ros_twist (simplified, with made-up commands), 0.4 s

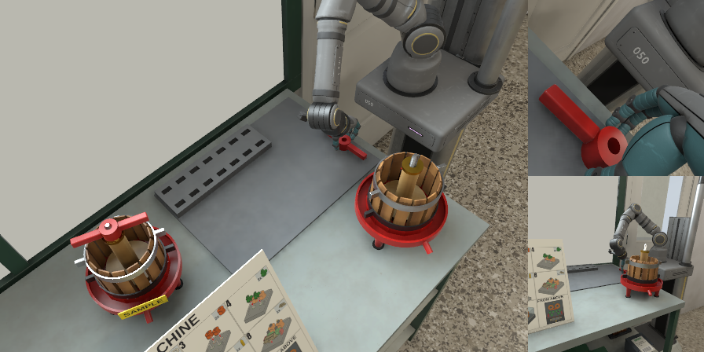R 317 -13 27, 0 0 -100, -100 0 0, 42, tips 12 11 105, 20 66 105, 6 66 105. Base. Camera 1014 494 1024, -37 -46 -80, -73 69 -6

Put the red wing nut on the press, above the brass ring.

twist: {linear: {x: 0.000, y: 0.000, z: 0.000}, angular: {x: 0.00, y: 0.00, z: 0.00}}
gripper: {position: 0.029}
thumb: {thumb_x: 0.000, thumb_y: 0.013, thumb_z: 0.000}
index: {index_x: 0.000, index_y: -0.017, index_z: 0.000}
middle: {middle_x: 0.000, middle_y: -0.017, middle_z: 0.000}
cmd_vel: {linear: {x: 0.000, y: 0.000}, angular: {z: 0.000}}
